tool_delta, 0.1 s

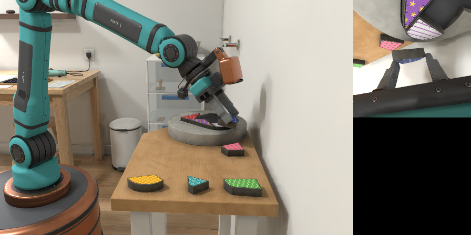R 142 243 803, 61 73 -30, 44 0 90, 54. Camera 329, 0 30 96, 100 0 0

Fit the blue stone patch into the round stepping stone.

R505524489516499517495
